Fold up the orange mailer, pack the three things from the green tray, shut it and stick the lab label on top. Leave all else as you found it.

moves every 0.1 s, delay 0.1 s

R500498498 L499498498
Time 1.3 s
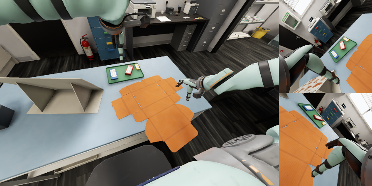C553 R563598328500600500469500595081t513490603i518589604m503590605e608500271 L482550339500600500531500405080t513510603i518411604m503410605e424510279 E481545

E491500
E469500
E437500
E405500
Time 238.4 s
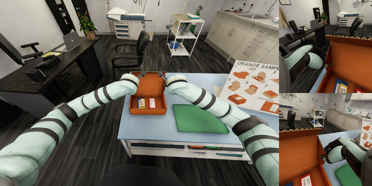C548 R539597356464581546578500562001t514536603i517554604m503546605e596582283 L489597358539581544575500434008t513463604i518438605m504448605e422584300 E504540

L501498498500500500500t500495498i500507499
Ri500491497 L501498498t500494497m500505498
Lt500494497i500508499
Lt500493497i500509499
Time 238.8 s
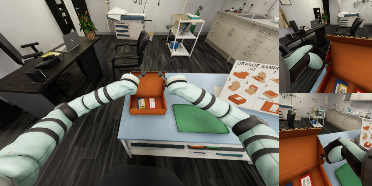C548 R539597356464581546578499562001t515536603i518554605m504546606e596582283 L489597358539581544575500434007t514463603i517438605m503448605e423584300 E504540

Lt500492497m500505498
R498499498501500501500 L501499497t500491497i500510498
R496503493504499501500t498513494 L499504492503500500500t500490496m501506498e499511493
R494508488506498501500 L498509487507500499500t500490496i500511498e498522486
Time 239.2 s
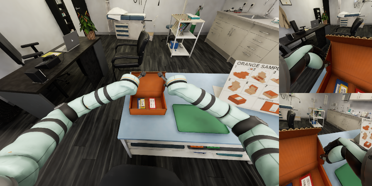C548 R538598355464580548578498562002t515536603i518554605m504546606e597583282 L488598357538580546575502434005t514462603i517439605m503449605e423587298 E504540

R494514484508499500500e500524485 L498514483508500499500t500489495i500511497m501506497e496527482
R495518482508499500500t500516493i500490497m499492496e498532479 L499518481508500500500t500488495m500507497e496527480
R495521482507499501500e499531476 L500521481508501500500t500488494i500510498e496525479
R496522484507499501500e500527475 L501522483507501499500t499487494i500510498m500507497e495522479
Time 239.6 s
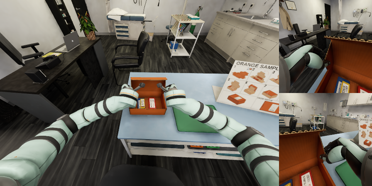C547 R537604349464573558579490561001t516537603i518555605m503545605e597595274 L487604350538573557576511435002t515460602i517441604m503450605e421598291 E504540

R497523485507499500500e500524475 L501523485507501499500e495519480
R498523486507499500500e500521476 L501524486506501499500t497490495i500511497e496517481
R498522489505498500500t497513494i500488496e499519478 L501522489505501499500e497515482
R498518492504498500500e498515482 L502518492504501500500e499513485
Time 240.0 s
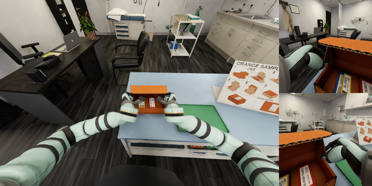C547 R537613343464567565578483560000t517538603i518555605m503545605e596605263 L487613344538567564576517437001t516459602i517441604m503450605e419606282 E504540

R498510496e498508489 L501511496e499507491
R498504499500499501500e499502497 L501505498
Lt496491496m501507497
hold
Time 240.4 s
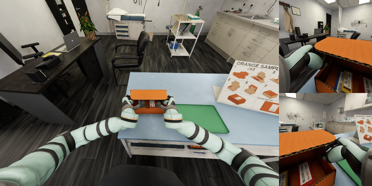C547 R537616342464565567578482559000t517538603i518555605m503544605e596607260 L487616343538566565576518437001t516459602i517441604m503450605e420609279 E504540

Rt497509496i500490497m501496498
R499499499t499503499i500497499m500499499 Lt495490495
Rt500499500i500501500m500501500e498503497 L501500500
Rt500499500i500501500m500501500
Rt500498500i500502500m500502500
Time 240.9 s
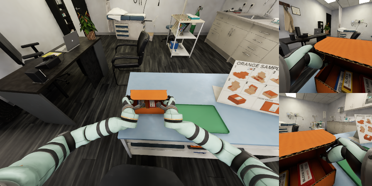C547 R537616342464566566578482560003t517536603i518557605m503546605e595608259 L487616343538566565576518437001t516459602i517442604m503450605e420609279 E504540

Rt500498500i500502500m500503500 Lt494491495
Rt499492500i500506500m500508500
Rt498484501i500513500m500515500
Rt497479502i500521500m500516501
Rt497477501i500526498m501518500
